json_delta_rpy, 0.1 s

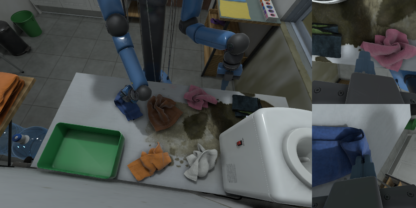R 418 -94 806, -29 -65 -71, -29 -65 71, 5. L 375 432 953, 18 17 -97, -15 -97 -20, 0. Base. Camera 823 145 1540, -45 -5 -89, -14 99 2

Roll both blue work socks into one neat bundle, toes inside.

{"right": {"position": {"x": 2.5, "y": 6.2, "z": -1.5}, "rotation": {"roll": 1.9, "pitch": -0.9, "yaw": -1.9}, "grip": 0.00}}
